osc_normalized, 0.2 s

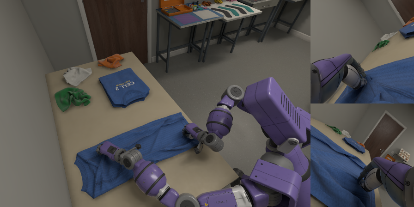R 514 94 829, 32 -12 -94, 88 -33 34, 0, tips 14 46 121, 22 57 126, 4 57 125, -13 53 121. L 778 464 836, 49 11 -86, -84 -20 -51, 3, tips 16 -39 124, 21 -57 125, 4 -57 125, -12 -57 121. Base. Camera 289 654 1697, 43 -53 -73, -76 -65 2

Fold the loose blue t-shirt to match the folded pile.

[0.000, 0.000, 0.000, 0.000, 0.000, 0.000, 0.85, -0.002, -0.053, 0.016, 0.002, 0.020, 0.001, 0.002, 0.013, 0.007, 0.000, 0.000, 0.000, 0.000, 0.000, 0.000, 0.000, 0.000, 0.000, 0.81, 0.002, -0.006, 0.001, -0.006, -0.002, 0.001, -0.001, 0.005, -0.004, 0.000, 0.000, 0.000, 0.000, 0.000, 0.000]
